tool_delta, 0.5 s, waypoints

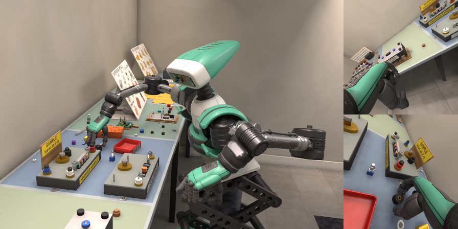R -297 642 1389, 0 100 0, -63 0 -78, 41, tips 15 18 125, 24 75 125, 6 74 125, -10 40 66, -22 39 60. L 93 496 739, -1 100 0, 100 1 2, 23, tips 16 -20 107, 17 -73 108, 6 -43 74, -10 -40 66, -22 -39 60. Base. Camera 663, 2 33 95, 100 -5 0

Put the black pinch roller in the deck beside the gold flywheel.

R500500500500500500481t500511500i500490500m501492500r500500500l500500500 L500500500500500500499t499500500i500500500m500500500r500500500l500500500 B500500500
